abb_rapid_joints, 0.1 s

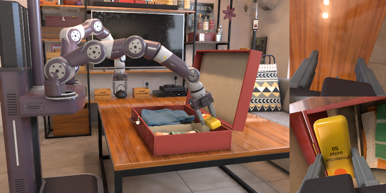R joints 6 63 7 52 5 34 81, 699 -245 120, 41 0 -91, -91 1 -41, 49. L joints 34 9 47 83 1 41 -126, 376 399 157, 0 -1 -100, -100 2 0, 70. Torso joints 476. Base. Camera 178 -1238 423, 22 96 -18, 98 -22 0
T_ROB_R: MoveAbsJ [6.0,62.8,7.5,52.1,4.8,33.6,81.1], vmax, fine, tool0;
T_ROB_R: g_MoveTo 49.5;
T_ROB_L: MoveAbsJ [34.0,9.0,46.9,83.5,0.6,40.6,-125.5], vmax, fine, tool0;
T_ROB_L: g_MoveTo 69.7;
Set_torso [476.3];
Set_base [0.0,0.0,0.0];

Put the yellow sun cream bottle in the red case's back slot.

T_ROB_R: MoveAbsJ [6.1,65.4,7.5,50.4,5.3,32.7,80.6], vmax, fine, tool0;
T_ROB_R: g_MoveTo 39.9;
Set_base [-0.1,0.1,0.0];
